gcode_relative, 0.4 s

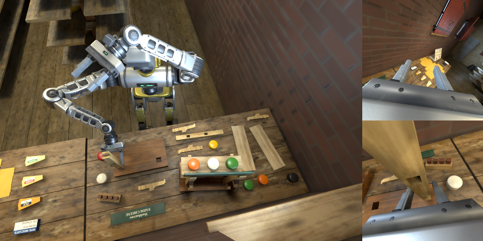R 523 -170 141, 76 11 -64, 15 -99 0, 48. L 380 -139 666, 68 -70 -22, -67 -72 19, 57. Base. Camera 749 127 1119, -43 6 -90, 6 100 4

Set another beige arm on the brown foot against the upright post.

T1 G91 G1 X-2.8 Y-0.2 Z2.0
T2 G91 G1 X0.5 Y2.8 Z-1.4 A-0.2 B0.9 C0.5 S57.5
